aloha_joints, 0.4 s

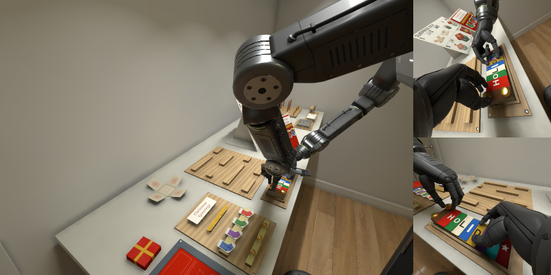R joints 1 45 -59 89 5 1 76, 320 -119 834, -9 64 -76, 99 16 2, 15, tips 14 20 104, 13 58 105, 5 36 62, -8 34 55, -17 33 50. L joints 69 13 -143 93 -25 -25 111, 338 -13 852, 1 -6 -100, -38 92 -6, 20, tips 13 -20 105, 20 -53 105, 5 -51 104, -8 -33 50, -18 -32 46. Torso joints 931. Base. Camera 236 597 1296, 49 -76 -42, -84 -55 2
[1.204, 0.219, -2.501, 1.616, -0.444, -0.444, 1.929, 0.24, 0.013, -0.020, 0.105, 0.020, -0.053, 0.105, 0.005, -0.051, 0.104, -0.008, -0.033, 0.050, -0.018, -0.032, 0.046, 0.010, 0.783, -1.026, 1.561, 0.095, 0.011, 1.322, 0.18, 0.014, 0.020, 0.104, 0.013, 0.058, 0.105, 0.005, 0.036, 0.062, -0.008, 0.034, 0.055, -0.017, 0.033, 0.050, 0.931, 0.000, 0.000, 0.000]

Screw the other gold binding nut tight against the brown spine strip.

[1.024, 0.314, -2.284, 1.692, -0.140, -0.824, 1.756, 0.12, 0.012, -0.024, 0.104, 0.020, -0.045, 0.105, 0.006, -0.043, 0.106, -0.008, -0.034, 0.056, -0.018, -0.033, 0.050, 0.002, 0.770, -1.016, 1.542, 0.087, 0.018, 1.313, 0.22, 0.002, 0.017, 0.104, 0.012, 0.059, 0.105, 0.005, 0.036, 0.063, -0.008, 0.034, 0.056, -0.017, 0.033, 0.050, 0.931, 0.000, 0.000, 0.000]
